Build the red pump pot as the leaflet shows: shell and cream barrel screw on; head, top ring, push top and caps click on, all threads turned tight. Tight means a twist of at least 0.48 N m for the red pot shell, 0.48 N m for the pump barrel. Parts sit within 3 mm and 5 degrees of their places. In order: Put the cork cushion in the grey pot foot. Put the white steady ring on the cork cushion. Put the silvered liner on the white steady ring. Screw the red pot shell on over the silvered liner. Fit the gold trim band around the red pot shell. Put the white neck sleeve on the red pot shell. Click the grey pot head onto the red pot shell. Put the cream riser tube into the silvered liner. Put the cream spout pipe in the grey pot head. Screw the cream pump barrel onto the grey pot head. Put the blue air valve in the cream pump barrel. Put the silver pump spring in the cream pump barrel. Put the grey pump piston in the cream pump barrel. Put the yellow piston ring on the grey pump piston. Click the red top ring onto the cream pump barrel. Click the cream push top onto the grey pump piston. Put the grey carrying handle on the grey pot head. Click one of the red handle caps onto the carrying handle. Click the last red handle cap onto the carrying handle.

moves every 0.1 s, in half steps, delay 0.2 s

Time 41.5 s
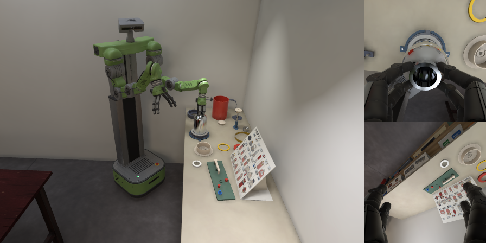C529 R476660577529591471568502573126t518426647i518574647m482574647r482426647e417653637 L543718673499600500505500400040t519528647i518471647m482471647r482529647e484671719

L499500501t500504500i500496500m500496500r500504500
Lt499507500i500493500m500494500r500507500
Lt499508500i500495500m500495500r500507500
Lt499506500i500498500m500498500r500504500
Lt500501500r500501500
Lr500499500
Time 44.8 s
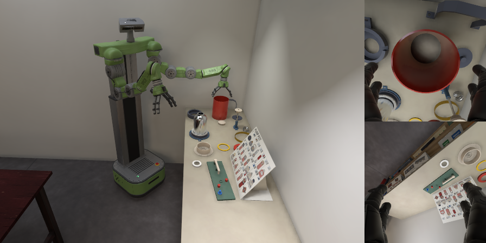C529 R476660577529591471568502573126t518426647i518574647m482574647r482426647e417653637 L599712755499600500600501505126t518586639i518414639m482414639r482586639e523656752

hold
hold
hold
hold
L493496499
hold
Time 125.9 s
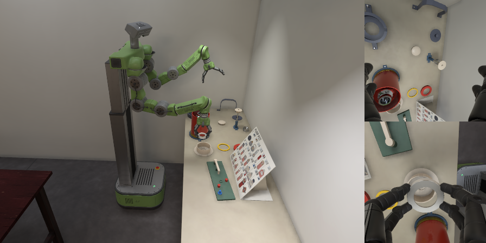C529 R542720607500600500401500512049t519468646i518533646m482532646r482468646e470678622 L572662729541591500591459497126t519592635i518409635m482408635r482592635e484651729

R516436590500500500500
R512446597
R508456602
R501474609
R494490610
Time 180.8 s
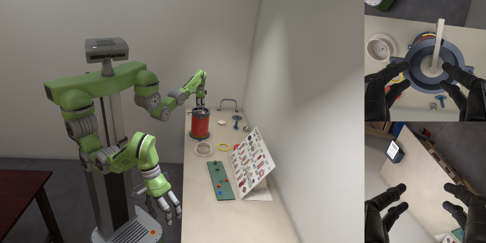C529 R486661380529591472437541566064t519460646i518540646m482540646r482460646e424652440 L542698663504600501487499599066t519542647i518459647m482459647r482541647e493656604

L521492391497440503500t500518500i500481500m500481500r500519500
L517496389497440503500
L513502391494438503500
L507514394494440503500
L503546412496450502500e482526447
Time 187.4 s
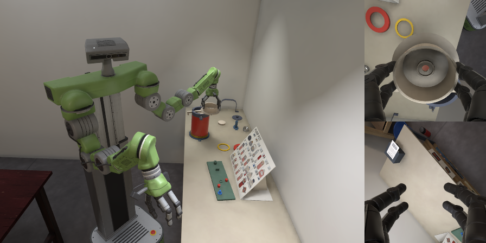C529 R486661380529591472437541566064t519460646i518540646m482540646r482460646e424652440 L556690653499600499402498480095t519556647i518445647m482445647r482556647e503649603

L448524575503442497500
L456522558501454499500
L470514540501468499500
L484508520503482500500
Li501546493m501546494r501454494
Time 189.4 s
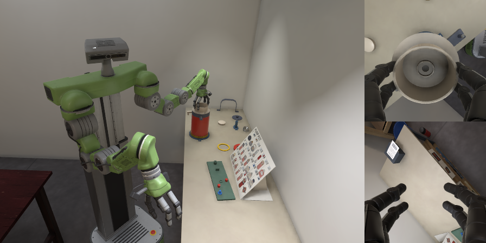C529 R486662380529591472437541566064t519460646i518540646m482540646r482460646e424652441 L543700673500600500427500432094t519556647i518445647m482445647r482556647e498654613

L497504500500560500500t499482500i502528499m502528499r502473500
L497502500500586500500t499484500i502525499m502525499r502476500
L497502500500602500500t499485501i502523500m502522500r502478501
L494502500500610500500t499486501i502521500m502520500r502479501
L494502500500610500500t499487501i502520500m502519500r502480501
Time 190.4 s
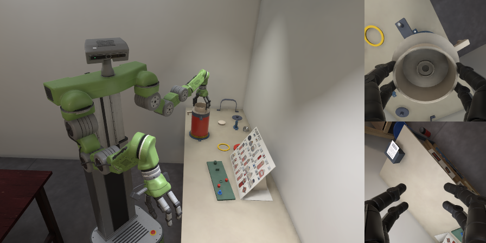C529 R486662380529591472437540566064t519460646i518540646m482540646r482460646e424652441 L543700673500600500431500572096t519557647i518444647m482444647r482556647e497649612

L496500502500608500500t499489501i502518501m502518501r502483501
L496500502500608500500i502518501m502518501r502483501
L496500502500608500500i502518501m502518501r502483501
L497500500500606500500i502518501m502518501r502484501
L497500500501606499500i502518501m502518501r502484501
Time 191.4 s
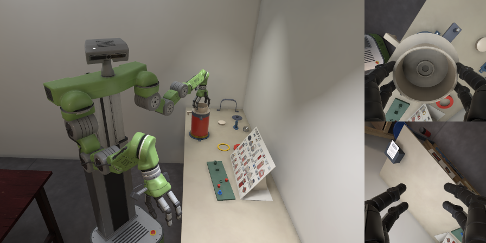C529 R486662380529591472437540566064t519460646i518540646m482540646r482460646e424652440 L543701673500600500592500538096t518557647i518444647m482444647r482556647e497642612

L497498500500608500500i502518501m502518501r502483501
L497498500500608500500i502518501m502518501r502483501
L497498500500596500500i502518501m502517501r502484501
L497498500501574499500i502518501m502517501r502483501
L497498500501556499500i502518501m502517501r502483501
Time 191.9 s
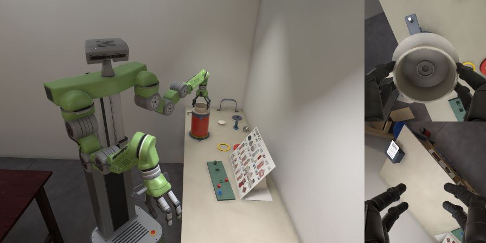C529 R486662380529591472437541566064t519460646i518540646m482540646r482460646e424652440 L543701673500600500586500448096t519557647i518444647m482444647r482557647e497642612

L497498500500542500500i502518501m502517501r502483501
L497498500500534500500i502517501m502517501r502483501
L497498500500528500500i502518500m502517500r502483500
L497498500500524500500i502517500m502517500r502483500
L496498502500516500500i502516500m502517501r502482501
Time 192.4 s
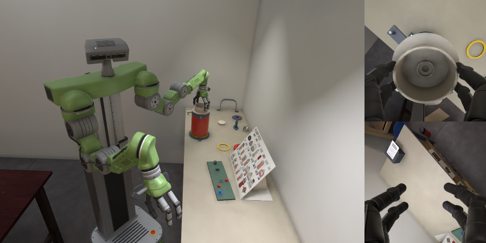C529 R486662380529591472437541566064t519460646i518540646m482540646r482460646e424652440 L543701673500600500563500423095t519556647i518445647m482444647r482557647e497642611

L496498499499512499500i502515500m502517500r502480501
L494498497500512500500i502515500m502517500r502480501
L494498497500512500500i502515500m502517500r502480501
L496498499i502515500m502517500r502480501
L496498499500510500500i502516500m502517500r502481501
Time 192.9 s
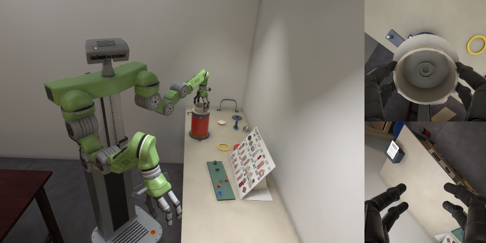C529 R486662380529591472437541566064t519460646i518540646m482540646r482460646e424652440 L543701673500600500558500419095t519556647i518445647m482445647r482558647e497642612

Li502516500m502516501r502481501
Li502516500m502516501r502481501
Li502516500m502516501r502481501
Li502516501m502516501r502481502
Li502516501m502517501r502481502
Li502516501m502517501r502481501
Li502516501m502517501r502481501
Li502516501m502517501r502481501
Li502517501m502517501r503481501
Li503517501m503517501r503481501
Lt499495501i501508501m501508501r501491501
Lt500499500i500499500m500500501r500500501
Lt500501500m500499500r500501500
Lt500501500i500498500m500499500r500501500
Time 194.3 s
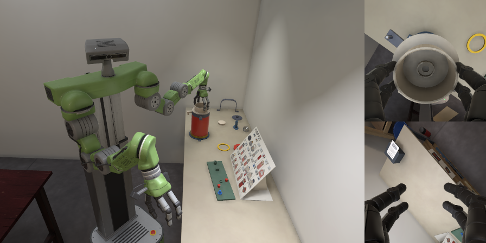C529 R486662380529591472437541566064t519460646i518540646m482540646r482460646e424652440 L543701673500600500557500418097t519557647i518444647m482444647r482558647e497642612

Lt500502500i500498500m500498500r500502500
Lt500503500i500497500m500497500r500502500
Lt499508500i500492500m500492500r500508500
L497498500r500506500
Lr500503499
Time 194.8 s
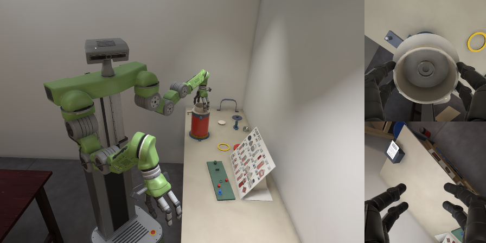C529 R486662380529591472437541566064t519460646i518540646m482540646r482460646e424652440 L543701673500600500555500416106t519562647i518440647m482440647r482563647e497642612

Lm500498499
hold
Lt500499500
Lm500499500r500501500
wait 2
L497476500e503496503
L497454497t500498499i500501499m500503500r500496500e503490503
Re503498500 L501438493500498500500t500492499i500507499m500508500r500491500e507488501
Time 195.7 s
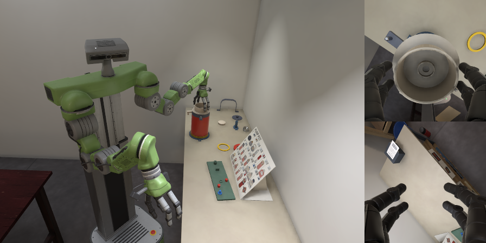C529 R486662380529591472437541566064t519460646i518540646m482540646r482460646e424652440 L543701673500600500555500416115t519566647i518435647m482434647r482566646e497642612

L509440481499496501500t500488500i500511500m500512500r500487500
L531464455499492501500t500490500i500512500m500511500r500488500
L551492429497486503500t500493500i500513500m500512500r500487500
L561514409496482504500t500496500i500512500m500512500r500487500
L563516405497480503500t500496500i500512500m500512500r500487500
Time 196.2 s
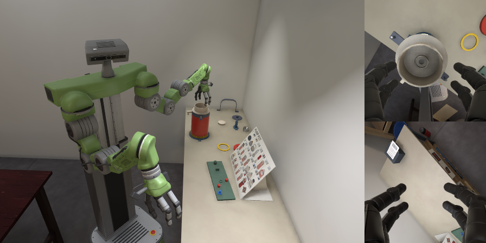C529 R486661380529591472437541566064t519460646i518540646m482540646r482460646e424652440 L548689667500600500558500419092t519554647i518446647m482446647r482553646e500640608

L558514401497480503500t500494500i500512500m500512500r500488500
L551510400496480502500t500492500i500512500m500512500r500488500
L547506396494480503500t500491500i500512500m500512500r500488500
L543504394494480503500t500491500i500512500m500512500r500488500
L541502393494480503500t500490500i500512500m500512500r500488500
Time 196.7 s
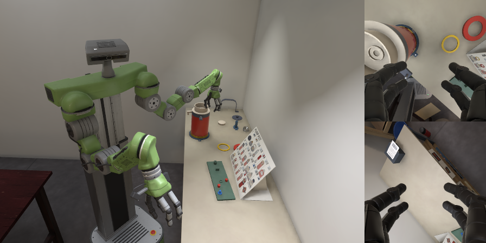C529 R486662380529591472437541566064t519460646i518540646m482540646r482460646e424652440 L564693642497600497572500430066t519545647i518464647m482463647r482535646e507646595

L538500390494480503500t500488500i500510500m500511500r500495500
L535500390494480503500t500488500i500505500m500505500r500495500
L533500390496480502500t500488500i500504500m500504500r500497500
L527506390496480502500t500499499i500504499m500504499r500496499
L520512389494480503500t500496498i500510497m500510497r500490497
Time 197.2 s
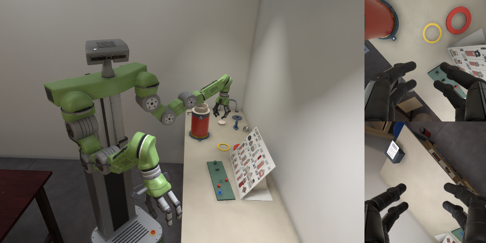C529 R486662380529591472437541566064t519460646i518540646m482540646r482460646e424652441 L574693613495600493583500445035t519529647i518477647m482477647r482523646e511649581

L510522388494480503500t500496500i500501500m500501500r500499500
L501530388493480502500t500495500i500503500m500503500r500497500
Re501498499 L490540394493478502500t500493499i500506498m500507498r500494498e480546451
Re501496499 L482546397496478502500t500499501i500497501m500497501r500503501e472542454
L476552400496480502500t500500501
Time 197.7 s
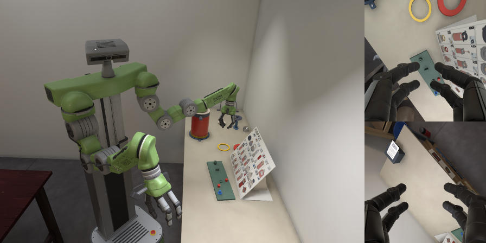C529 R486662380529591472437540566064t519460646i518540646m482540646r482460646e424652441 L578699584495599488592500461023t519522646i518483646m482482646r482518646e509658568

L472554402493482502500
L471554403493482502500
L472556402494480500500
L472556402496480502500
L471556400494480503500
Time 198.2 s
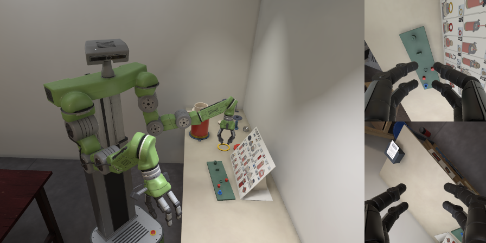C529 R486662380529591472437540566064t519460646i518540646m482540646r482460646e424651441 L572713558497599484598499478025t519521647i518480647m482480647r482520646e499674557

L471554403494480500500
L471556403494480500500e464550471
L471554403494482500500
L471554403494482500500
L471556403493480499500
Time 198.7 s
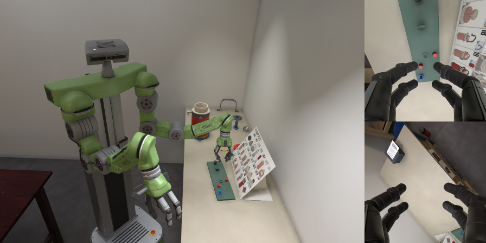C529 R486662380529591472437540566064t519460646i518540646m482540646r482460646e424651441 L565728532499598480600500497025t519521647i518480647m482479647r482521647e491689549

L472556402493480499500
L474552406494480500500
L475548410496482499500
L480538431496486499500
L485526452496490499500
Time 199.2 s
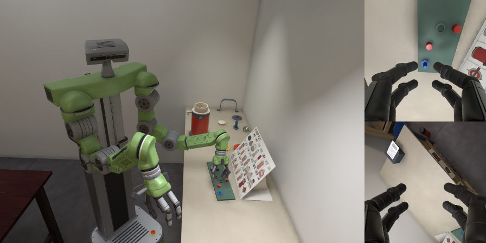C529 R486662380529591472437541566064t519460646i518540646m482540646r482460646e424651441 L558743506503597476599501514025t519521647i518480647m482479647r482521647e484700542

L492512476
L497502494499498499500
hold
hold
hold
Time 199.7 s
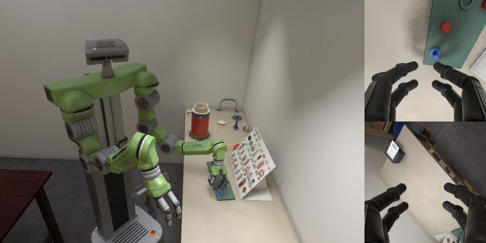C529 R486662380529591472437541566064t519460646i518540646m482540646r482460646e424651441 L556748498505597475598500520025t519521647i518480647m482479647r482521647e482702541

hold
hold
L500500500
hold
L499498501
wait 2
L509510503500498500500
L521520504500496500500
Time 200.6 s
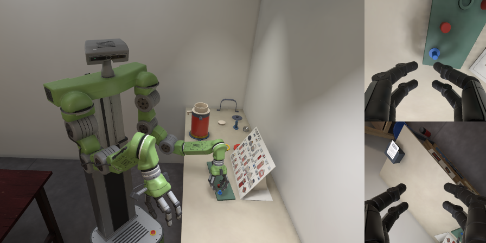C529 R486662380529591472437541566064t519460646i518540646m482540646r482460646e424651441 L556748498505597475598500520025t519521647i518480647m482479647r482521647e482702541

L526528505500496500500
L521532504499496499500
L511534503
L501526501
L499514501
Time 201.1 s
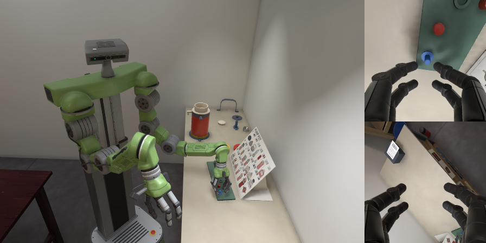C529 R486662380529591472437541566064t519460646i518540646m482540646r482460646e424651441 L561755498506597475597500523025t519521647i518480647m482479647r482521647e485702540

hold
hold
Lt500497500i500503500m500503500r500497500
Lt500495500i500505500m500506500r500495500
Lt500495500i500505500
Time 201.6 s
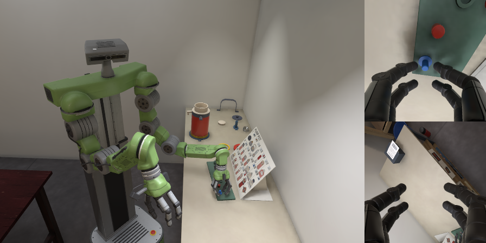C529 R486662380529591472437541566064t519460646i518540646m482540646r482460646e424651441 L562757498506596474597500523025t519521647i518480647m482480647r482520647e485703540

Lt500495500i500505500m500506500r500495500
Lt500495500i500505500m500506500r500495500
Lt500495500i500505500m500506500r500495500
Lt500495500i500505500m500506500r500495500
Lt500499500i500501500m500506500r500495500
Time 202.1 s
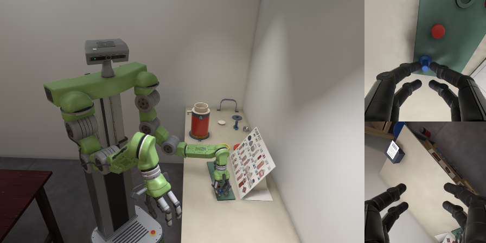C529 R486662380529591472437541566064t519460646i518540646m482540646r482460646e424651441 L561757498506596474597500523010t519513647i518487647m482488647r482513647e485703540

Lm500506499r500495500
Lr500495500
Lt500498499i500503499m500502499r500499500
Lt500494498i500508497m500506497r500495497
hold
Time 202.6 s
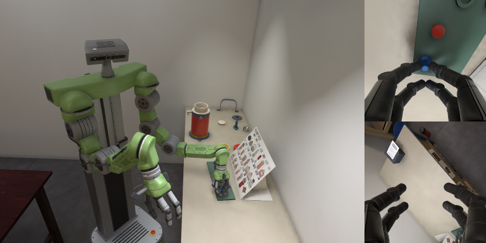C529 R486662380529591472437541566064t519460646i518540646m482540646r482460646e424651441 L562757498506596474597500523010t519512647i518487647m482494647r482508647e485703540

Lm500505498r500496498
Lt500496498
hold
hold
L499478501
L499456501
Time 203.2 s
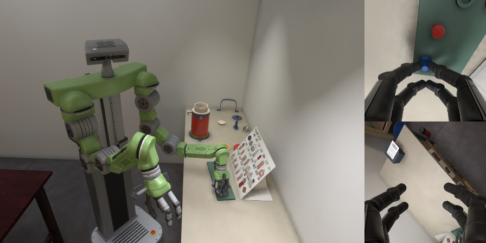C529 R486662380529591472437541566064t519460646i518540646m482540646r482460646e424651441 L561757498506596474597500523008t519511647i518487647m482495646r482508646e485703540

L500440508t500495498i500508497m500505498r500495498
L503434520i500509497m500506497r500494497
L508434544501498501500t500494498i500510496m500507497r500493497
L513436568t500493498m500508497r500492497
L518436583501498501500t500492497i500511495m500509496r500491496
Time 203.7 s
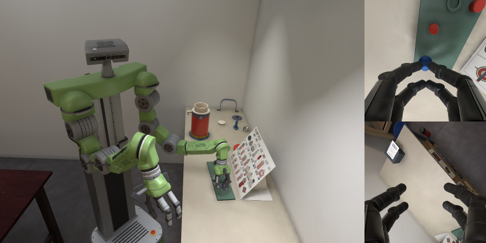C529 R486662380529591472437541566064t519460646i518540646m482540646r482460646e424651441 L562745501507596474597499523008t519511647i518488647m482495646r482508646e486699541

L519434590500498500500
L518436591500498500500
L518436591501498501500i500511496
L519434590501496501500
L519434590
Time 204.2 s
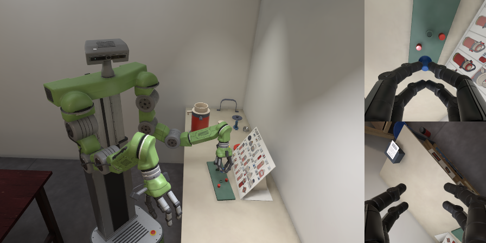C529 R486662380529591472437541566064t519460646i518540646m482540646r482460646e424651441 L567728523507596474597499525007t519511647i518488647m482496646r482507646e491692548

L519436590501498501500
L518434591501498501500
L518436591
L518436589501498499500
L518434589501496499500
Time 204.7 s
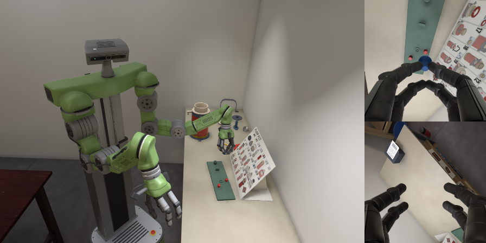C529 R486662380529591472437541566064t519460646i518540646m482540646r482460646e424651441 L573712546507596475596500528007t519511647i518488647m482496646r482507646e498679557

L516434590
L516434590501496501500
L516436590
L514438590501498499500
L511442593501498499500
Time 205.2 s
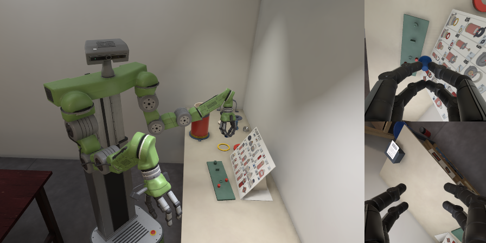C529 R486662380529591472437541566064t519460646i518540646m482540646r482460646e424651441 L578695569507597475595501530007t519511647i518488647m482496646r482507646e505661568

L503446596501496499500
L493454601
Re501502499 L484466604501496499500e503448549
Re503504497 L476474604e498458551
L467482604501496499500e497480555
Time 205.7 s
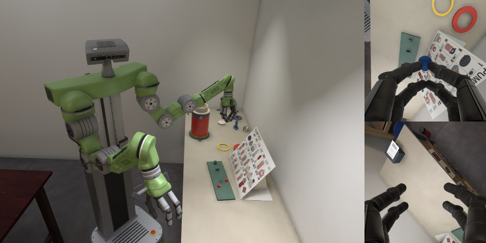C529 R486662380529591472437541566064t519460646i518540646m482540646r482460646e424652441 L580682595508597475595500532007t519511647i518488647m482496646r482507646e509646581

L462492604
L460496603501496499500
L457498603
L455500603500496500500
L450502602
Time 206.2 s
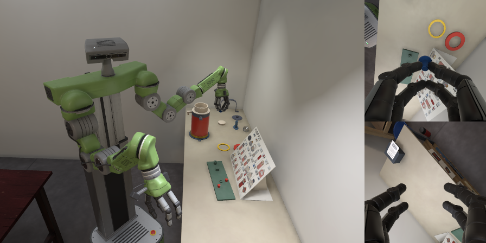C529 R486661380529591472437541566064t519460646i518540646m482540646r482460646e424652440 L572680622509597476594500535007t519511647i518488647m482496646r482507646e507640595

L447508599503496500500
L445512596
L443516592501498499500
L440518589501496499500
L437522584
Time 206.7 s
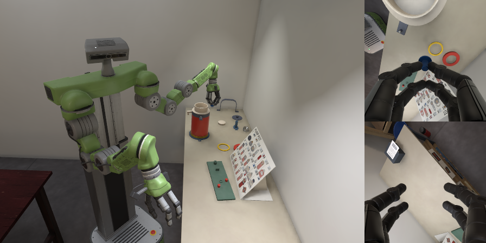C529 R486661380529591472437541566064t519460646i518540646m482540646r482460646e424652440 L560682649509597476593501537007t519511647i518488647m482496646r482507646e502637609

L438524577
L449520559501498501500
L464512541
L481504520
L492500506501500499500
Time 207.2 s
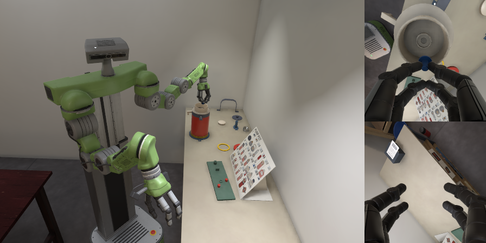C529 R486661380529591472437541566064t519460646i518540646m482540646r482460646e425652440 L546688668509597476592501539007t519511647i518488647m482496646r482507646e497636620

L499498499
hold
L497500497
L497512497503500500500
L498524496
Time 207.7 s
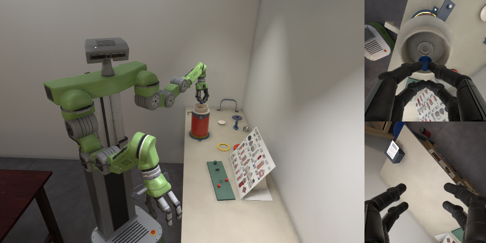C529 R486662380529591472437540566064t519460646i518540646m482540646r482460646e425652440 L545688669510597476592500539007t519511647i518488647m482496646r482507646e496636620

L500538497503500500500
L499546499
L496550499
L494542500
L497530500
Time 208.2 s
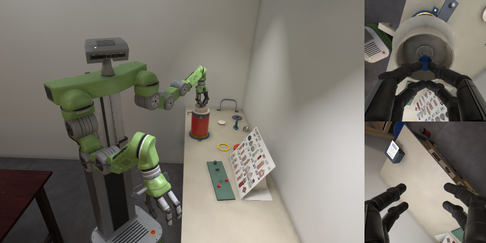C529 R486662380529591472437540566064t519460646i518540646m482540646r482460646e425652440 L545697669509597478592500539007t519511647i518488647m482496646r482507646e496645619

L497518500
L496508499
hold
hold
hold
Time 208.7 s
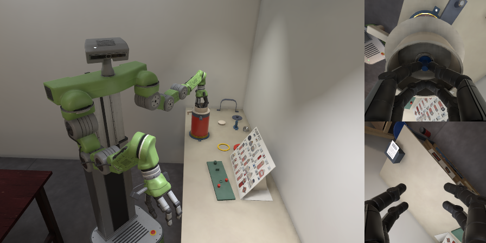C529 R486662380529591472437541566064t519460646i518540646m482540646r482460646e425652440 L545703669510597478592500539007t519511647i518488647m482496646r482507646e496648619

Lt500494498i500508497m500507497r500493497
Lt500498499i500503499m500502499r500498499
Lt500501500i500499500m500499500r500501500
Lt500502500i500499500r500501500
Lt500502500i500498500m500498500r500502500
L499498499t500502500i500498500m500498500r500503500
Lt500504500i500496500m500494500r500507500
Li500497500m500492500r500509501
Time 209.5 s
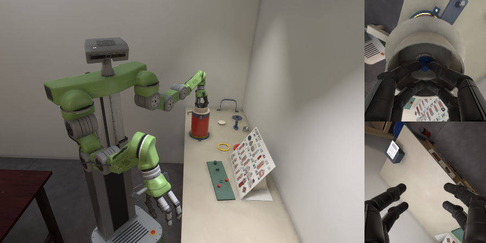C529 R486662380529591472437541566064t519460646i518540646m482540646r482460646e425652440 L545704669510597478592500539011t519513647i518486647m482493646r482509646e496649619

Lt500504500i500499500m500492500r500510501
Lr500511502
Lt500502500m500493501r500511502
Lt500499500m500493502r500512503
Lm500492502r500512503
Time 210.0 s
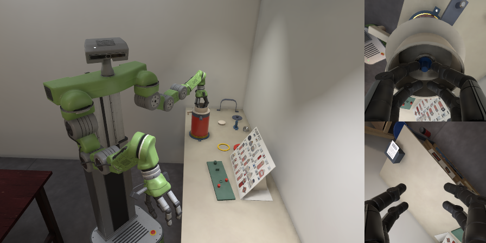C529 R486661380529591472437541566064t519460646i518540646m482540646r482460646e425652440 L545704670510597478592500539018t519518647i518484647m482488645r482512645e496648619

Lm500492502r500512503
Lm500492502r500512503
Lm500491502r500512503
Lm500491502r500513502
Li500500499m500491502
Lm500490502
Lr500512502
Lm500490502
L500488497i500500501m500490502r500512503
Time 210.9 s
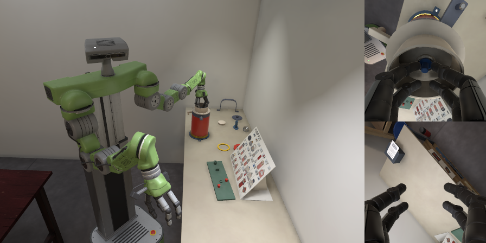C529 R486661380529591472437541566064t519460646i518540646m482540646r482460646e425652440 L545703669510597478592500539016t519516647i518484646m482486646r482515646e496648619

L500468497m500490502
L498444496t500506500i500494500m500484501r500518501
L496432496500498500500t500512500i500488500m500485500r500520499
L496436493500488500500t500516500i500483500m500488499r500521498
L494452489500472500500t500517500i500482500m500490499r500511498
L494470483497456500500i500487500r500502499
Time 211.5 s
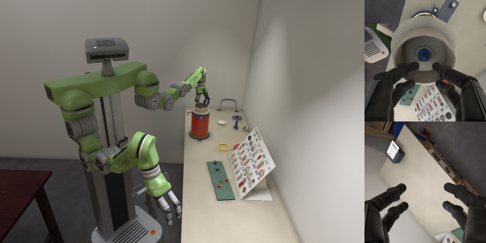C529 R486662380529591472437541566064t519460646i518540646m482540646r482460646e425652440 L545692669510597479591499541031t518524647i518477647m482469648r482535648e496641619

L494480478497444500500r500497500
L492482476499438499500
L492474473499436499500
L494466475499436499500
L494464475497438500500
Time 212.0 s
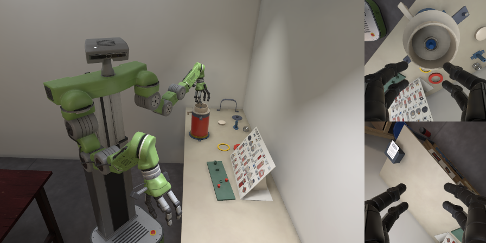C529 R486661380529591472437541566064t519460646i518540646m482540646r482460646e425652440 L545685664520597485564499577060t518538647i518462647m482461647r482539646e491650612

L495470479497446500500
L495478485499462501500
L497486492499478501500
L497494497499490501500
Le490470488
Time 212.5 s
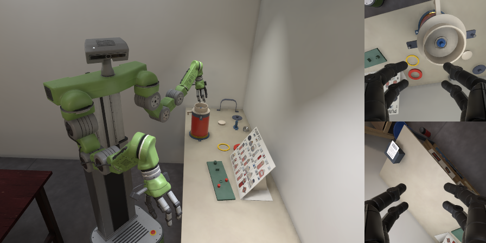C529 R486662380529591472437541566064t519460646i518540646m482540646r482460646e425652440 L544678659525597495523499597060t518538647i518462647m482461647r482539647e490653607

L497498500e490472488
hold
Le490472488
Le490474488
L494496497
Le488474486
